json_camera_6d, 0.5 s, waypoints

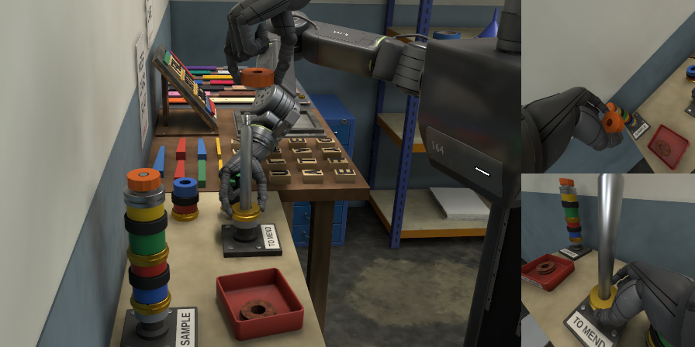R -25 58 967, 19 96 -19, -94 12 -33, 27, tips 12 13 104, 12 68 105, 5 37 53, -8 35 47, -18 35 43. L -4 -113 656, -3 92 39, 100 3 1, 20, tips 14 -17 104, 13 -61 106, 5 -37 53, -8 -36 47, -18 -35 42. Base. Camera 1346, 3 -92 -39
{"right": {"position": [-0.025, 0.058, 0.967], "rotation": [0.298, -0.241, -0.924, -0.935, 0.120, -0.333], "gripper": 0.027, "thumb": [0.012, 0.013, 0.104], "index": [0.012, 0.068, 0.105], "middle": [0.005, 0.037, 0.053], "ring": [-0.008, 0.035, 0.047], "little": [-0.018, 0.035, 0.043]}, "left": {"position": [-0.004, -0.113, 0.656], "rotation": [0.004, -0.386, 0.923, 1.000, 0.026, 0.006], "gripper": 0.020, "thumb": [0.014, -0.017, 0.104], "index": [0.013, -0.061, 0.106], "middle": [0.005, -0.037, 0.053], "ring": [-0.008, -0.036, 0.047], "little": [-0.018, -0.035, 0.042]}, "base": [0.000, 0.000, 0.000]}

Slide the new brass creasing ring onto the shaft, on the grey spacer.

{"right": {"position": [-0.031, 0.029, 0.973], "rotation": [0.297, -0.240, -0.924, -0.936, 0.120, -0.332], "gripper": 0.030, "thumb": [0.012, 0.010, 0.104], "index": [0.012, 0.071, 0.105], "middle": [0.005, 0.037, 0.053], "ring": [-0.008, 0.035, 0.047], "little": [-0.018, 0.035, 0.043]}, "left": {"position": [-0.004, -0.113, 0.656], "rotation": [0.004, -0.387, 0.922, 1.000, 0.027, 0.007], "gripper": 0.005, "thumb": [0.016, -0.038, 0.098], "index": [0.015, -0.040, 0.099], "middle": [0.005, -0.037, 0.053], "ring": [-0.008, -0.035, 0.048], "little": [-0.018, -0.035, 0.042]}, "base": [0.000, 0.000, 0.000]}
